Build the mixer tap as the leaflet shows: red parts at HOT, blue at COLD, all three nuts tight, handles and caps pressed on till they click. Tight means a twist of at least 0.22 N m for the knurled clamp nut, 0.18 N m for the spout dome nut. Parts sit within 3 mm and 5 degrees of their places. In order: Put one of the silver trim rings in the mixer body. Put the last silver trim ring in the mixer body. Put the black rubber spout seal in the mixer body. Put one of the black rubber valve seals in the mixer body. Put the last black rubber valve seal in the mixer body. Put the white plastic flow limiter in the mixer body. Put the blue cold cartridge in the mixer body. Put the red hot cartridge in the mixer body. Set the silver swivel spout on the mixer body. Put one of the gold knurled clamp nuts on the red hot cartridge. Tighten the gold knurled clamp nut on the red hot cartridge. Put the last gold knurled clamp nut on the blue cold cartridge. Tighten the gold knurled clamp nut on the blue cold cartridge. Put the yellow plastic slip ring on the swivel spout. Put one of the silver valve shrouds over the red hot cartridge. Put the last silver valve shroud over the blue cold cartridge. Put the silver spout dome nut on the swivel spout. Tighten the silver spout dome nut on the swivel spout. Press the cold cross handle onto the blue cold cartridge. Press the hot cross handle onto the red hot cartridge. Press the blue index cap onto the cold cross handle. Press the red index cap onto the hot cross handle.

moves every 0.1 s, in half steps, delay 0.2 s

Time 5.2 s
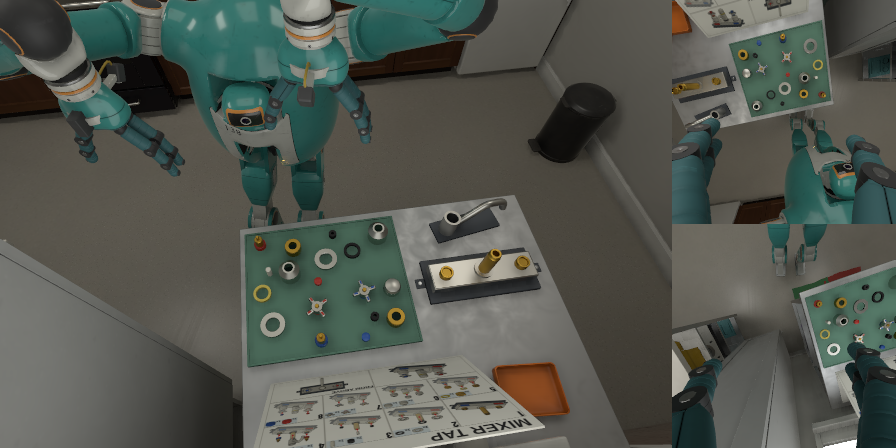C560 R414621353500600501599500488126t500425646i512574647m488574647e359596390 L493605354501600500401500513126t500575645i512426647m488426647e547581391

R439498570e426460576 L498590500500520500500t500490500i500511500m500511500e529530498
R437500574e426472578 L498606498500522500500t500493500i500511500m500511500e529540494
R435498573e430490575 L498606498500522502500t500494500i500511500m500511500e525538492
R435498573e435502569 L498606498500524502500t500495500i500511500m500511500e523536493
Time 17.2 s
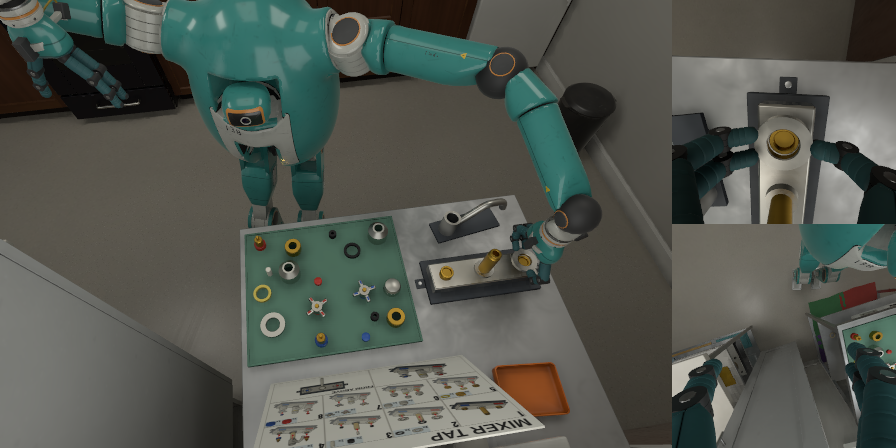C560 R379621393500600501599500488126t500425646i512574647m488574647e323592432 L609703344503600509513508401047t500533631i512469631m488469630e578622404

L500512500
L500510500
L500510500
L500508500
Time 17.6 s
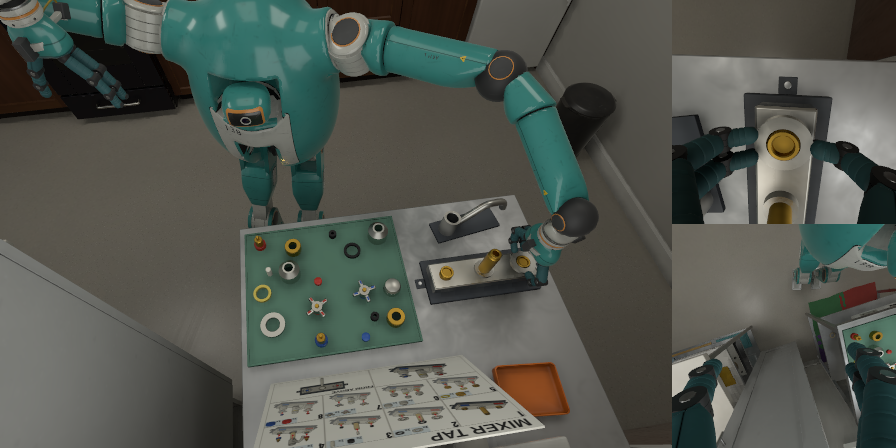C560 R379621393500600501599500488126t500425646i512574647m488574647e323592432 L609706344503600509513508401047t500533631i512469631m488469630e578623404

hold
hold
Lt500496500i500504499m500503500
Lt500499500i500501500m500501500
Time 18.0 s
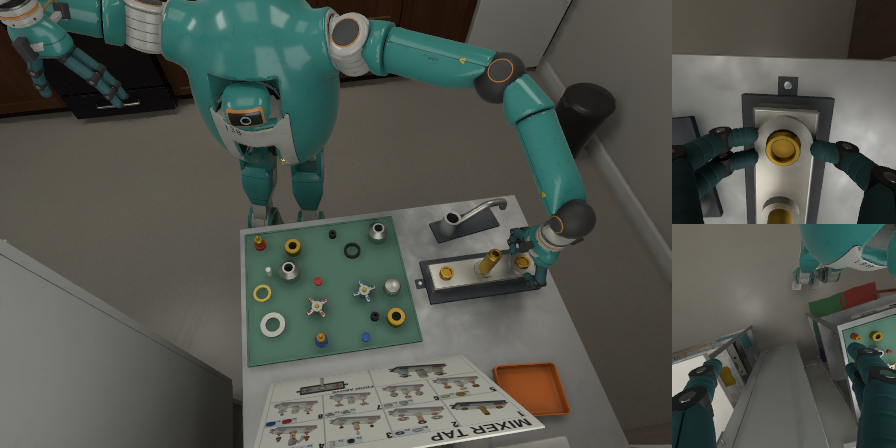C560 R379621393500600501599500488126t500425646i512574647m488574647e323592432 L609707344503600508513508401048t500534631i512469631m488469630e578624403

Lt500501501i500499500m500499500
Lt500502503i500498502m500498502
Lt500502504i500497504m500497504
hold
L500504500t500503502
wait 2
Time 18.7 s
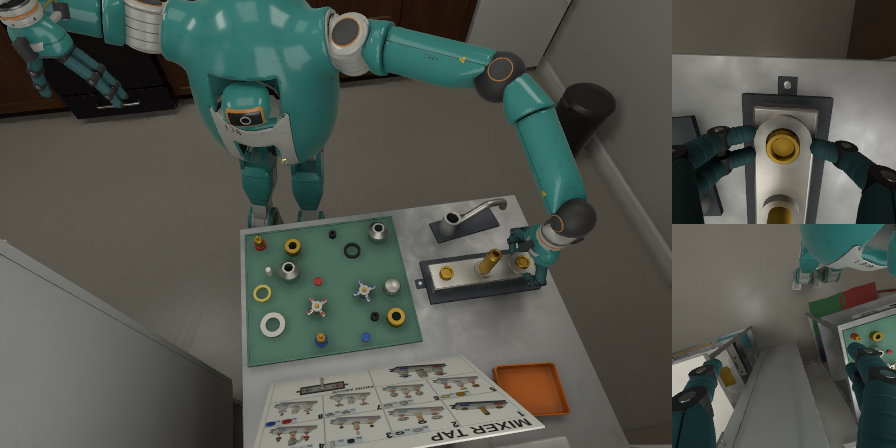C560 R379621393500600501599500488126t500425646i512574647m488574647e323592432 L609707344503600508513507401051t500534633i512465635m488465634e578624403

L500502500t500504501
L500500500
L500498500
L500496500t500502500
L500492500
L498486500i500499501m500499501
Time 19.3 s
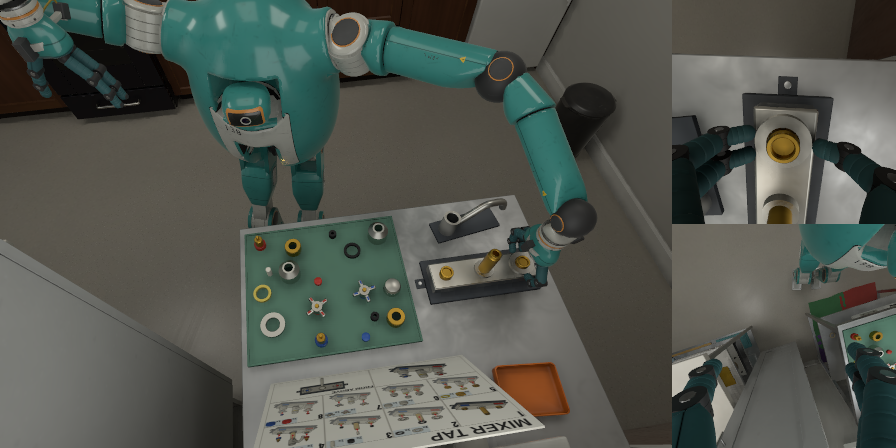C560 R379621393500600501599500488126t500425646i512574647m488574647e323592432 L609707344503600508513508401054t500536633i512465635m488465634e578623404

L488472496500502500500t500500501
L477454495500504500500
L453442489500506502500
L430436484500508502500
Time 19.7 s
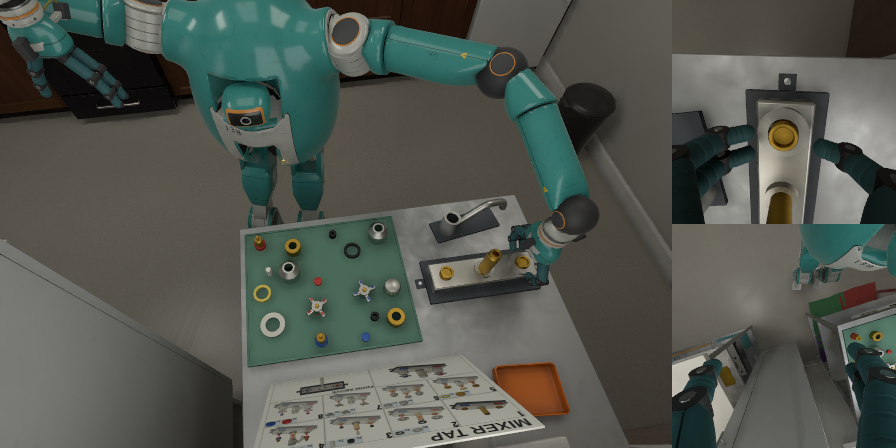C560 R379621393500600501599500488126t500425646i512574647m488574647e323592432 L607702344503600508512508401056t500537633i512464635m488464635e578622404

L418436480500510502500
L412440479500510500500
L406456478500510502500e491478491
L401476475500510502500
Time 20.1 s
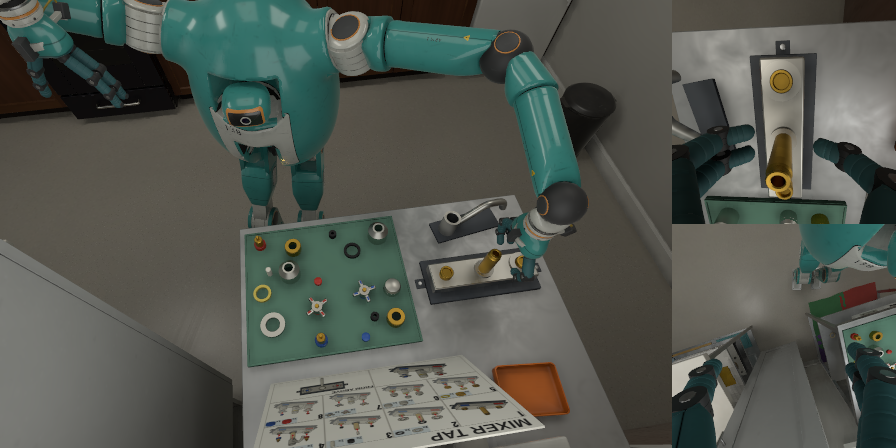C560 R379621393500600501599500488126t500425646i512574647m488574647e323592432 L592688340503600507505507400056t500537634i512464636m488464635e579615408

L397496475500510502500
L397512475500510502500
L397520475500510502500
L397522475500512502500
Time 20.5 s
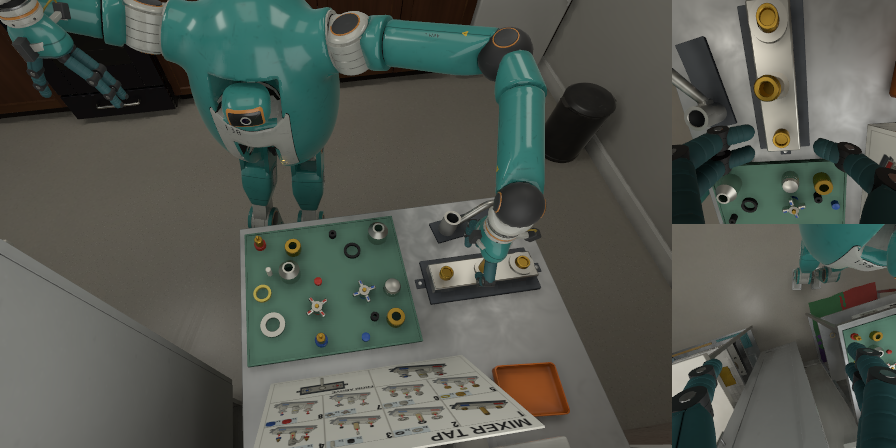C560 R379621393500600501599500488126t500425646i512574647m488574647e323592432 L571685335503600507498507400056t500537634i512464636m488464635e576612405

L397520475498512502500
L397520473498510502500
L397520473498510502500e461504450
L397522475500510502500
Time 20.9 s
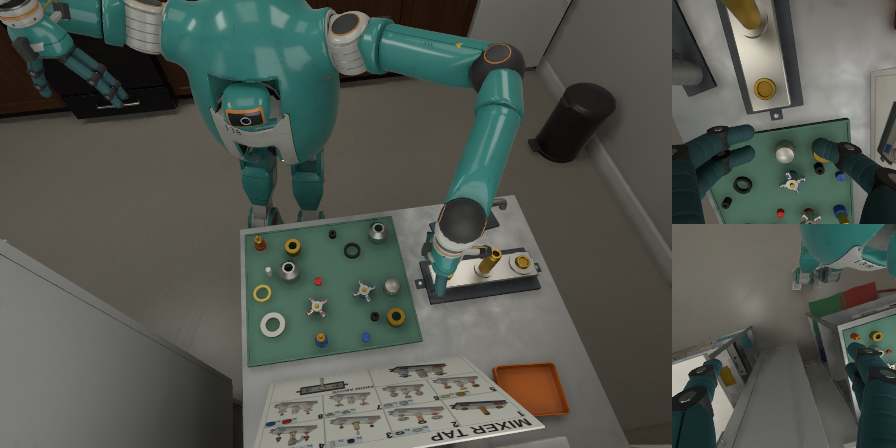C560 R379621393500600501599500488126t500425646i512574647m488574647e323592432 L551689330503600506491506401056t500537634i512464636m488464635e571614396

L399520475500510502500
L399524475500510502500
L399520473498510502500
L399520473498510502500
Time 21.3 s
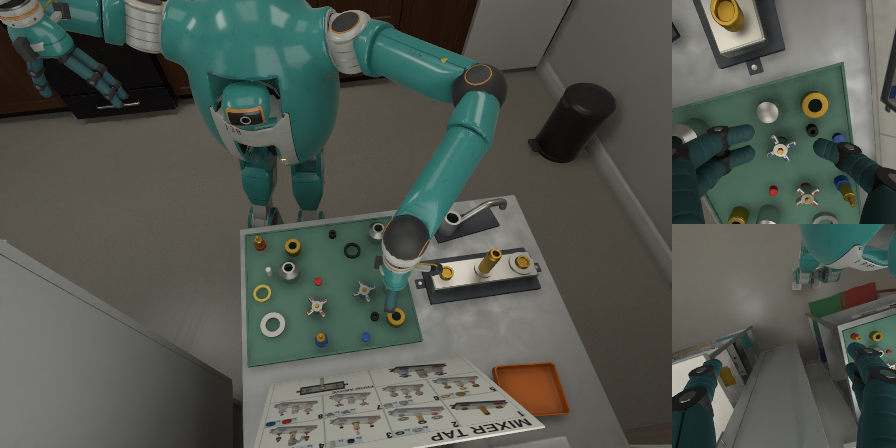C560 R379621393500600501599500488126t500425646i512574647m488574647e323592433 L526694323502600505482505402056t500537634i512464636m488464635e562616385

L399520473498510502500
L397520473498510502500e430514453
L399520473498510502500e424514456
L399520475498512500500e419518460
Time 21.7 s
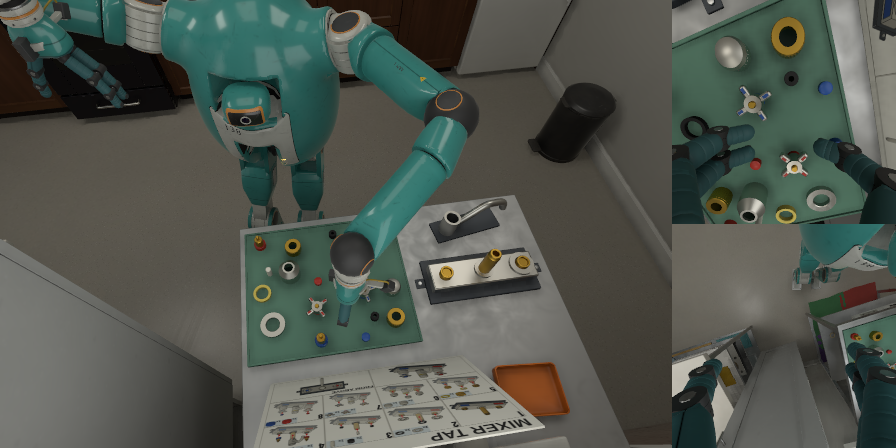C560 R379621393500600501599500488126t500425646i512574647m488574647e323592433 L504698318501600504475504403056t500537634i512464636m488464635e549620374

L397518473498512502500
L399524473498510502500
L403522474498508502500
L408522476498510502500
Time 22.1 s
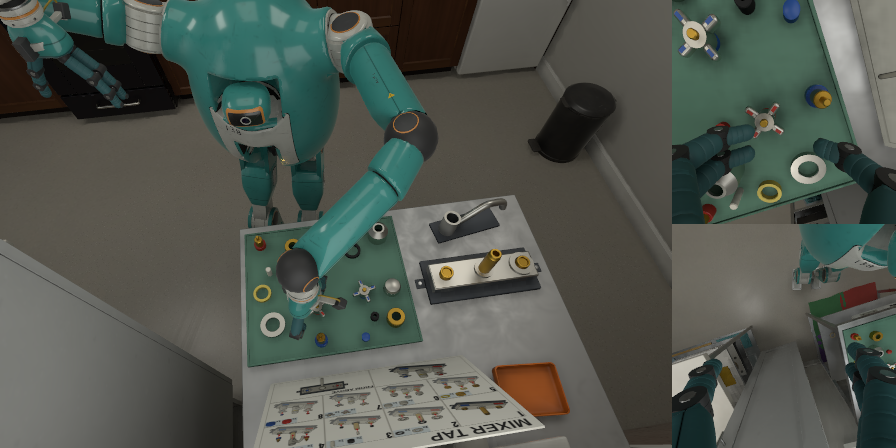C560 R379621393500600501599500488126t500425646i512574647m488574647e323592432 L481703312500600503467503406056t500537634i512464636m488464635e531624365

L432528482
L459528488498504500500
L483518493
hold
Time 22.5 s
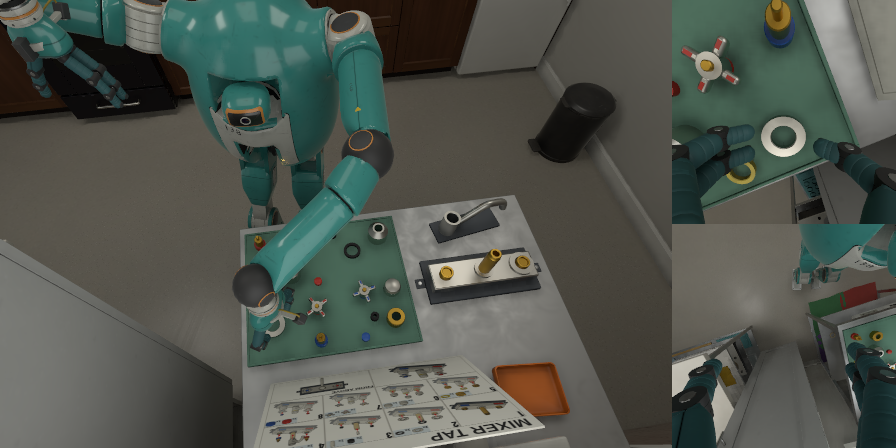C560 R379621393500600501599500488126t500425646i512574647m488574647e323592432 L465708308500600503462503408056t500537634i512464636m488464635e513631362

L500500500
hold
hold
hold
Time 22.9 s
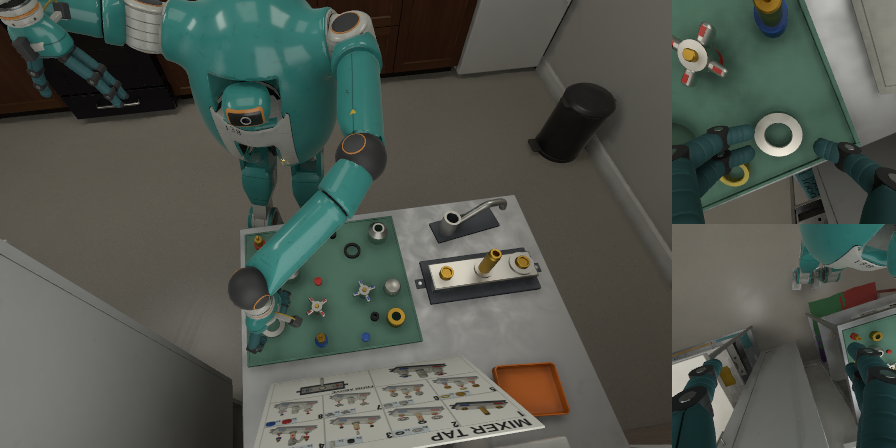C560 R379621393500600501599500488126t500425646i512574647m488574647e323592432 L463710308500600502461502408056t500537634i512464636m488464635e510632361

L499496504
L499494508
L499502508498498500500
L499516504
L500526502
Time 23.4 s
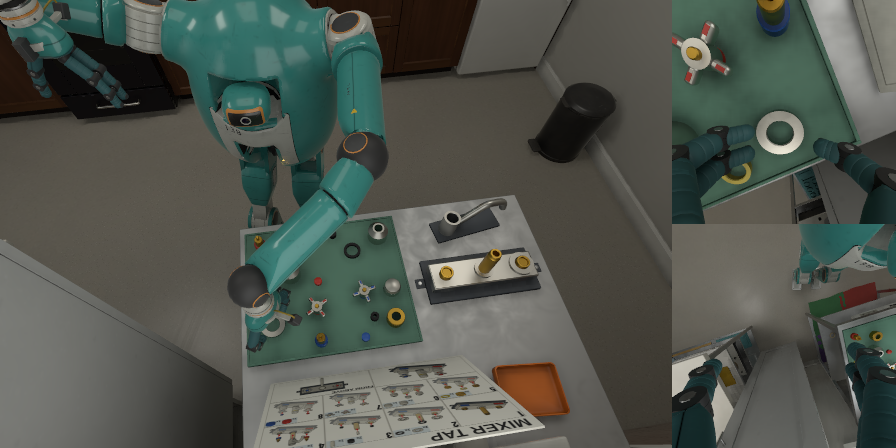C560 R379621393500600501599500488126t500425646i512574647m488574647e323592432 L463710308500600502461502408056t500537634i512464636m488464635e511632361

L500528500
L500522500
L500516500
hold
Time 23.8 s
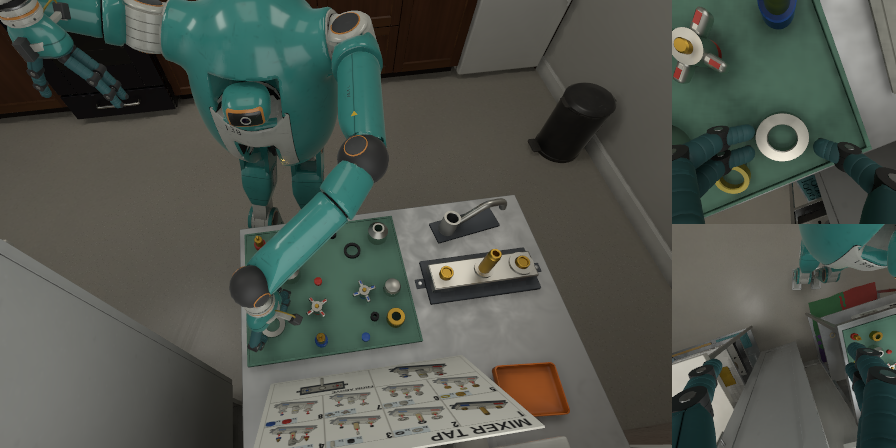C560 R379621393500600501599500488126t500425646i512574647m488574647e323592432 L463714309500600501462501407056t500537634i512464636m488464635e510634362

hold
hold
L500502500t500494495i500505495m500505495
L500504500
L500504500i500505496m500505496
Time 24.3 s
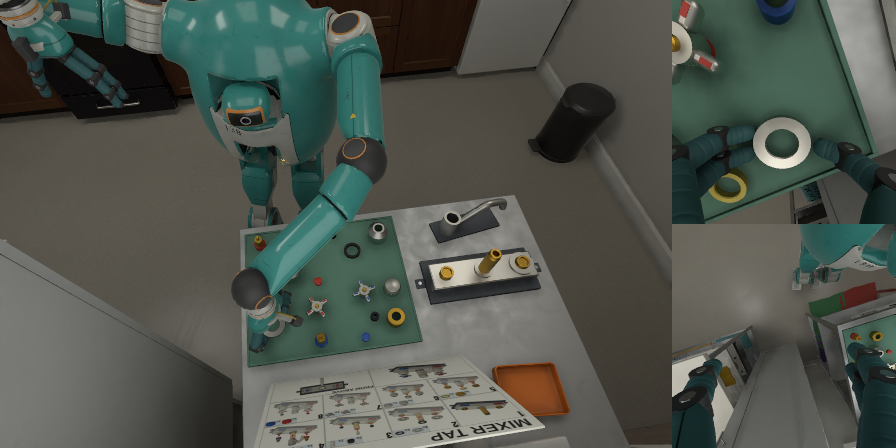C560 R379621393500600501599500488126t500425646i512574647m488574647e323592432 L463716309500600501462501407055t500537634i512464635m488464635e510635362

L500502500t500501503i500500501m500500501
L500502500t500499503i500501502m500501502
L500504500i500502501m500502501
Lt500496499i500503499m500503499
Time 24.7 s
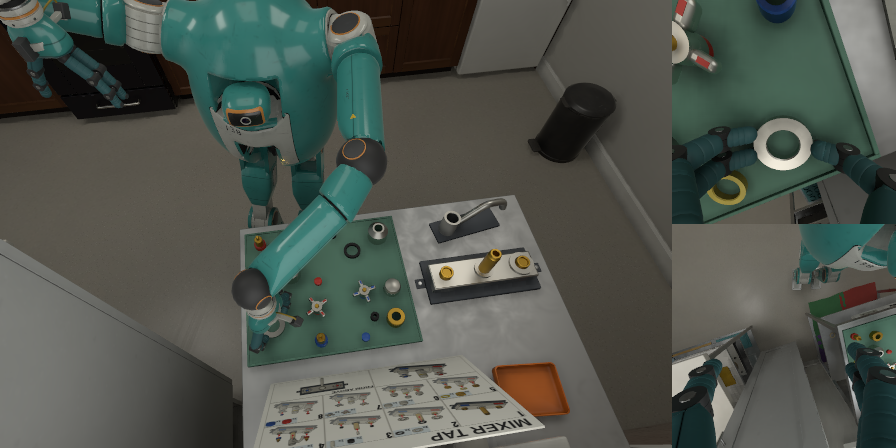C560 R379621393500600501599500488126t500425646i512574647m488574647e323592432 L463716309500600501462501407050t500534631i512467632m488467632e510635362

Lt500496498i500504498m500504498
Lt500495498m500504498
L500502500t500495498
L500494500i500504499m500504499
L502486500
